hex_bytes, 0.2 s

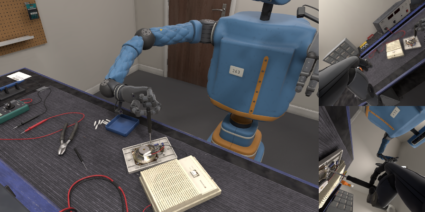R -32 399 561, 29 4 -96, 94 -19 28, 0, tips 17 34 108, 25 55 109, 6 45 63, -14 43 56. L 402 268 532, 0 100 0, 55 0 83, 96, tips 17 13 122, 29 -106 123, 6 -107 125, -18 -107 121. Camera 548, 0 55 83, 100 0 0

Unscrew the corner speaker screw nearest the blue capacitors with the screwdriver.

7F18077FF9A27AD839FFF80180E7FC8008008008008008008008008008008057FE8008007FF000800800800800800800800800800800800800
